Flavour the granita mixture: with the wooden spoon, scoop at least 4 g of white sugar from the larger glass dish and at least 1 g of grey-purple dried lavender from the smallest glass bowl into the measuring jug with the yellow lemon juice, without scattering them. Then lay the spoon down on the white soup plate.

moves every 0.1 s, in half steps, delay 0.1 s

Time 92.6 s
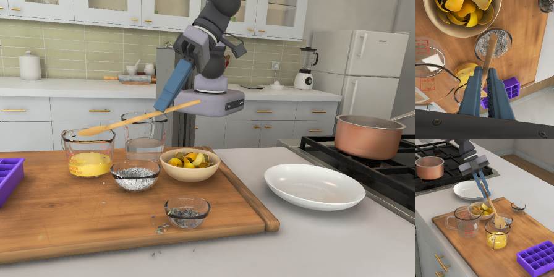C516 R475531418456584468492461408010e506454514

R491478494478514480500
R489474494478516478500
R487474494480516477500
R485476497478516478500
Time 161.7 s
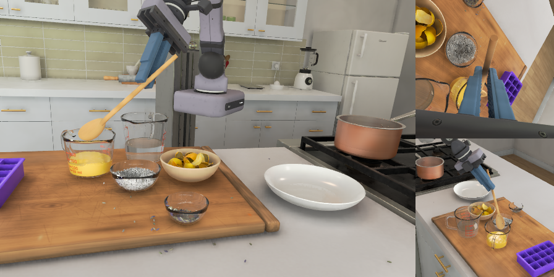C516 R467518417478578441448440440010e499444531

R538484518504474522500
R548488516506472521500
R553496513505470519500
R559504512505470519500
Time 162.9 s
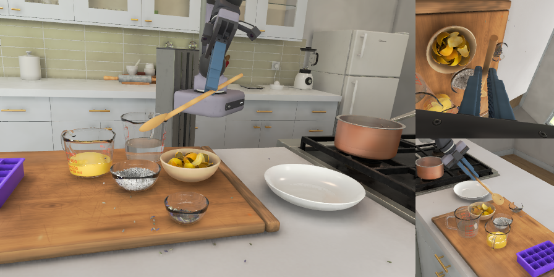C516 R504521425488577438522441422010e507441541

R564530517507468517500
R562532517505466517500
R558532518505466515500
R554530519505468515500
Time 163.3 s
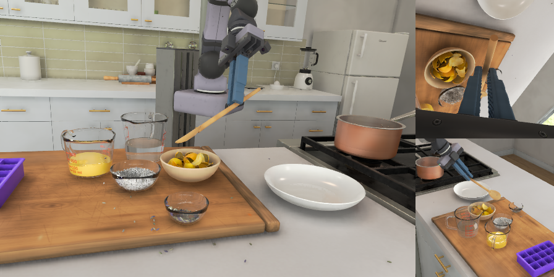C516 R518528429493579439548449429010e509441540

R554530519503468518500
R552530519503468518500
R548528518503468518500
R544526519501468518500
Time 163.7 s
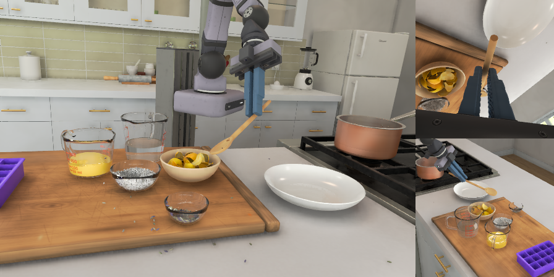C516 R530535433497580440570459442010e512441539

R544526519501468518500
R544526519501468518500
R542526517501468518500
R542526517501468518500
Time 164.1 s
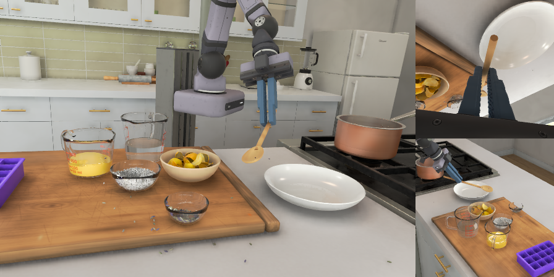C516 R539540437501580441587471461010e515442538

R542524517501468518500
R542524517501468518500
R544526517501468518500
R546526516503470518500
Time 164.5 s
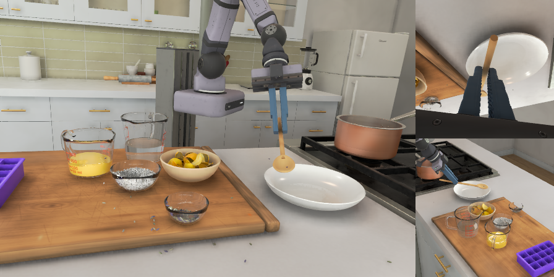C516 R548546440503581442597484484010e518443536

R545526514503470518500
R539524511503474516500
R530520509502482512500
R517510505501490506500
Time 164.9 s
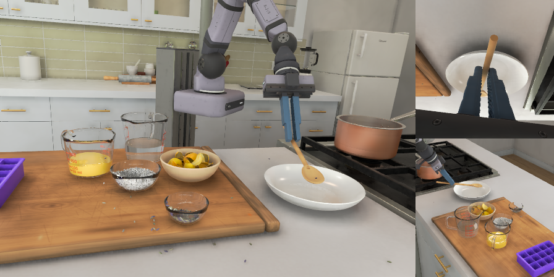C516 R558551443505583444600498505010e523445533

hold
R500500500
hold
hold
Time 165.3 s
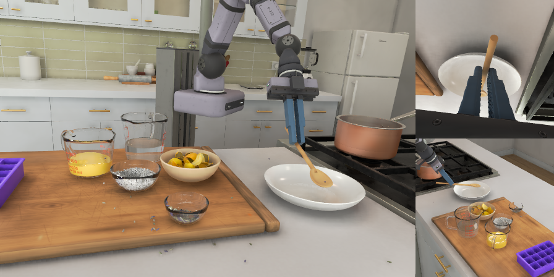C516 R560553444505583445600500509010e524446532

hold
hold
hold
hold
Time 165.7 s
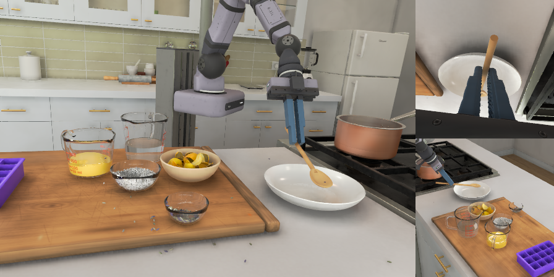C516 R560553444505583445600500509010e524446532

hold
hold
hold
hold
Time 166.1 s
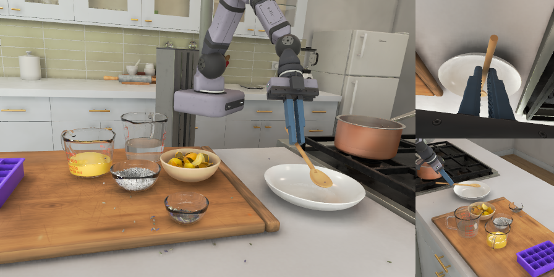C516 R560553444505583445600500509010e524446532

hold
hold
hold
hold
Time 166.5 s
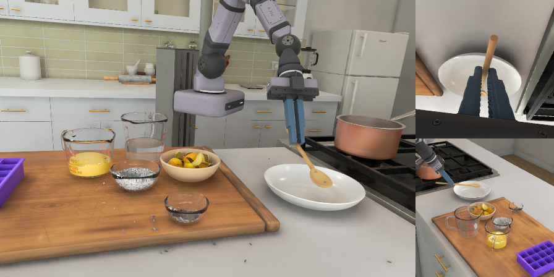C516 R560553444505583445600500509010e524446532

hold
hold
hold
hold
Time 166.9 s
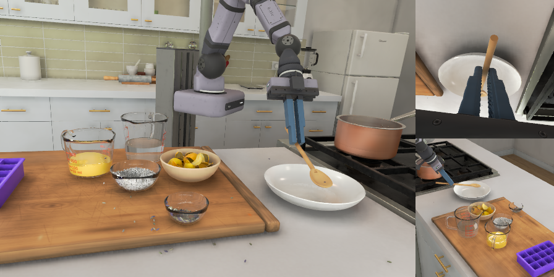C516 R560553444505583445600500509010e524446532

hold
hold
hold
hold
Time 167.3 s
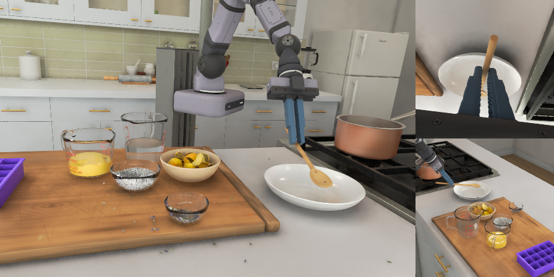C516 R560553444505583445600500509010e524446532

hold
hold
hold
hold
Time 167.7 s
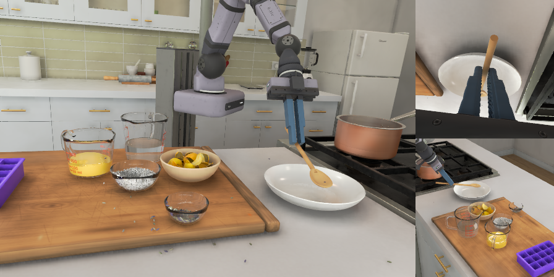C516 R560553444505583445600500509010e524446532

hold
hold
hold
hold
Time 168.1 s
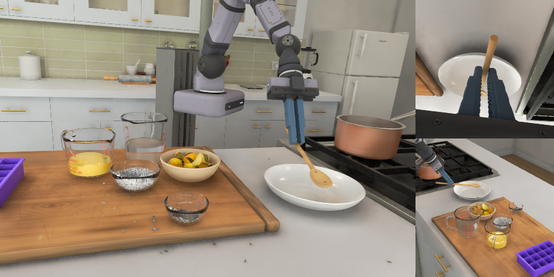C516 R560553444505583445600500509010e524446532

hold
hold
hold
hold
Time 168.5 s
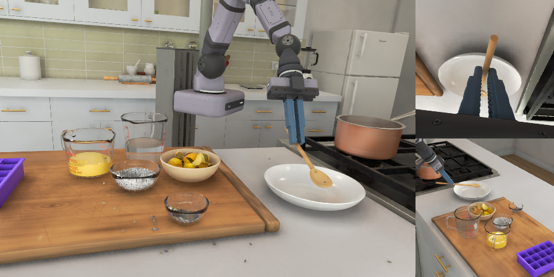C516 R560553444505583445600500509010e524446532

hold
hold
hold
hold
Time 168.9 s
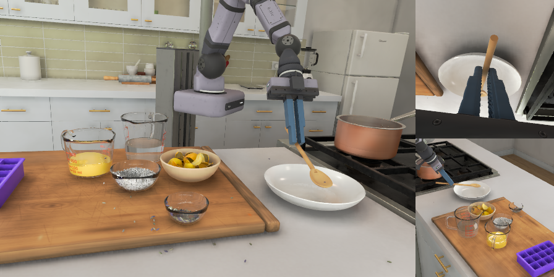C516 R560553444505583445600500509010e524446532

hold
hold
hold
hold
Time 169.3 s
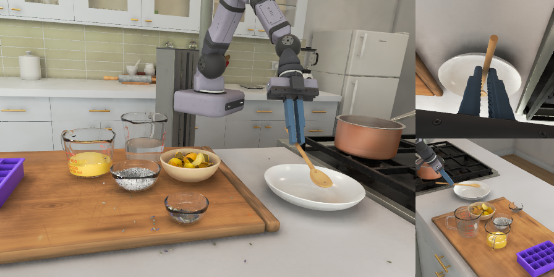C516 R560553444505583445600500509010e524446532

hold
hold
hold
hold
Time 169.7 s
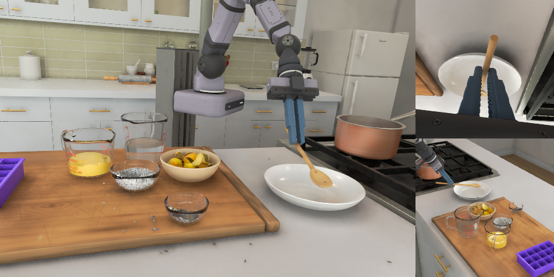C516 R560553444505583445600500509010e524446532

hold
hold
hold
hold
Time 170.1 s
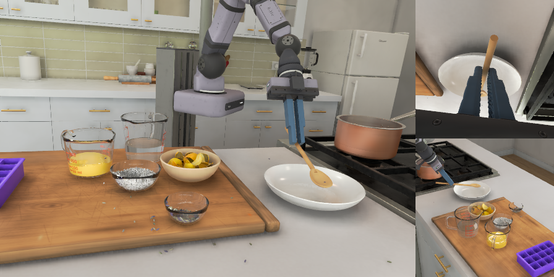C516 R560553444505583445600500509010e524446532

hold
hold
hold
hold
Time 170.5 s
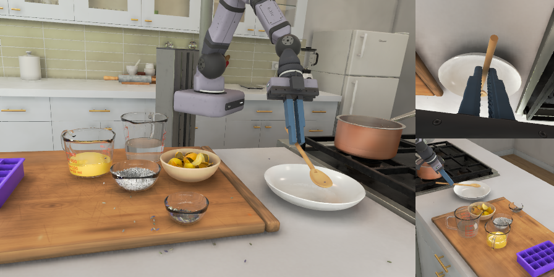C516 R560553444505583445600500509010e524446532

R498516500
R496532499498500500500
R496536499
R500530500
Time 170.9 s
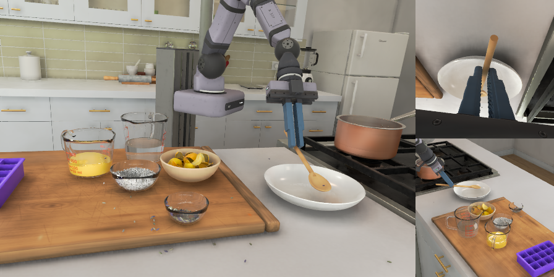C516 R559556444505583445600500509010e525447531

R500524502
R500518502500500500526
R500512500
hold
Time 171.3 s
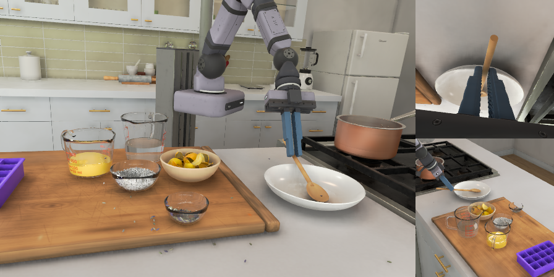C516 R559562444505583444600500509015e527449528

hold
hold
hold
hold
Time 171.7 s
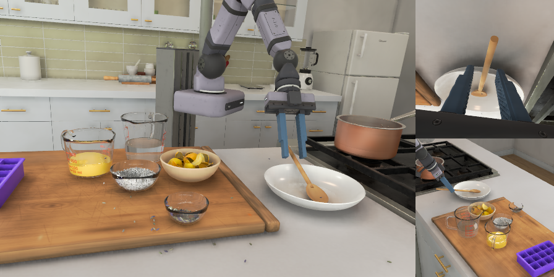C516 R559562443505583444600501509036e527449528

R499482504
R499464508500500500526
R498446513
R498434514500500500540
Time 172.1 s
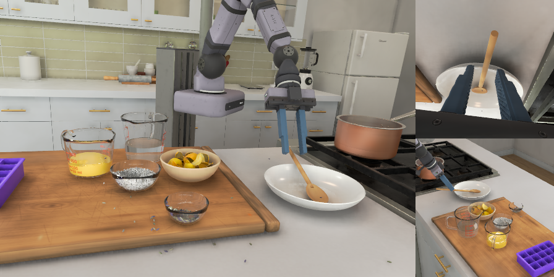C516 R559558444505583444600500509038e525447530

R499426516500500500540
R499430516500500500540
R500442512500500500525
R499458508
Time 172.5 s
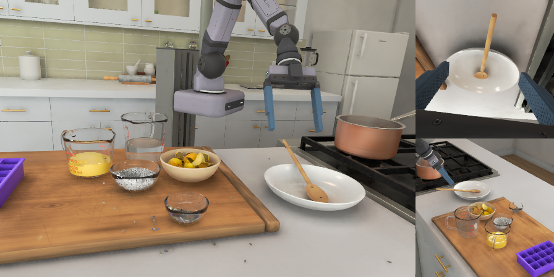C516 R559543448505583444600500509118e520442540

R499478504
R500492500
hold
hold
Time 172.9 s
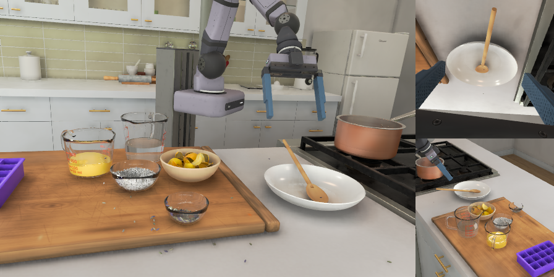C516 R559537449505583444600500509128e518441543

hold
hold
hold
hold
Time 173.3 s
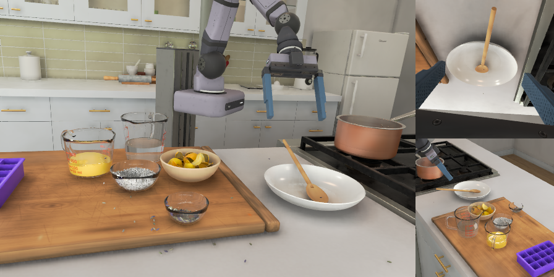C516 R559538449505583444600500509128e518441543

hold
hold
hold
hold
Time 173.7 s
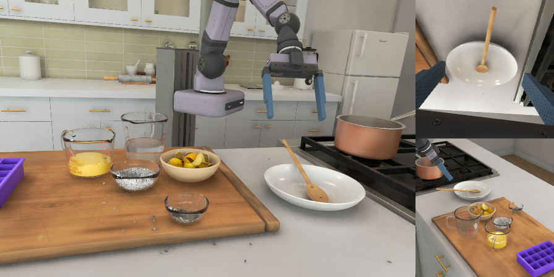C516 R559538449505583444600500509128e518441543

hold
hold
hold
hold
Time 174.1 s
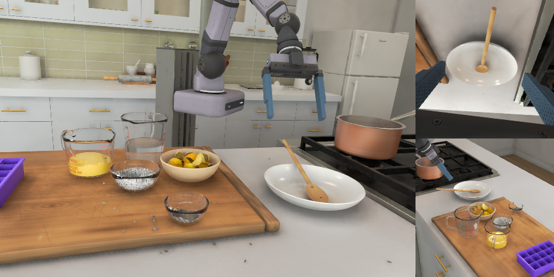C516 R559538449505583444600500509128e518441543

hold
hold
hold
hold
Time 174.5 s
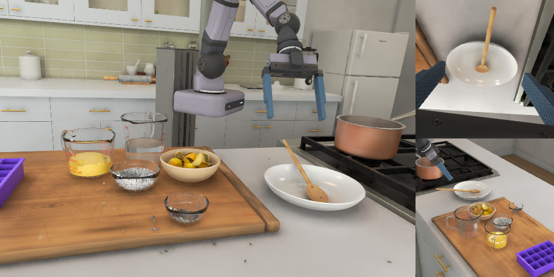C516 R559538449505583444600500509128e518441543

hold
hold
hold
hold
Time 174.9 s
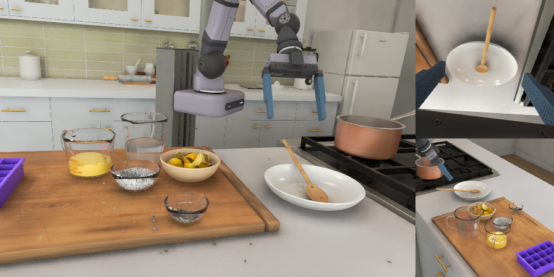C516 R559538449505583444600500509128e518441543

hold
hold
hold
hold
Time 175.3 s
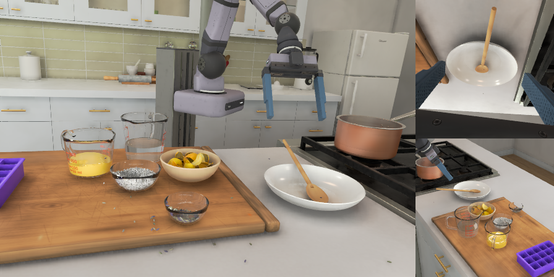C516 R559538449505583444600500509128e518441543

hold
hold
hold
hold
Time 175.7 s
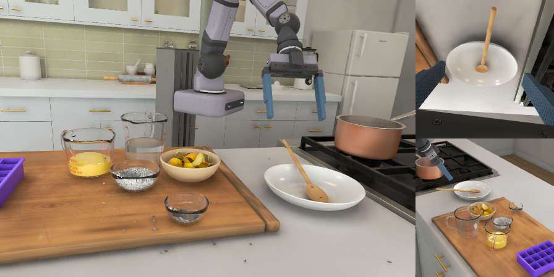C516 R559538449505583444600500509128e518441543

hold
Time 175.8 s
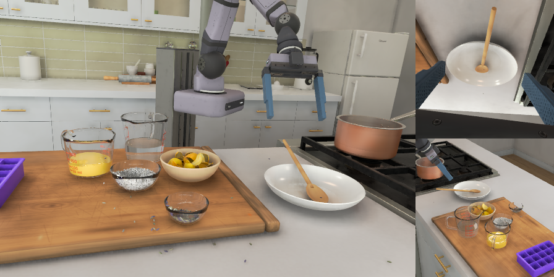C516 R559538449505583444600500509128e518441543

hold
hold
hold
hold
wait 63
done
